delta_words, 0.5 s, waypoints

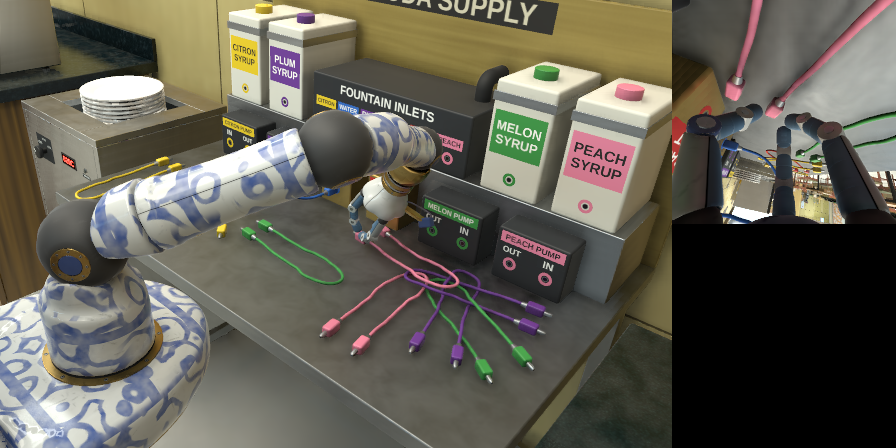R 81 607 1059, -32 87 37, -79 -3 -61, 21, tips 0 -36 146, 8 5 146, -9 5 146. Base. Camera 648, 2 49 87, 100 -4 0

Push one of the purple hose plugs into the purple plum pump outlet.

R left 2 down 20 away 4 tipaway 0 open 1t500499500i500500500m500500500 B500500500
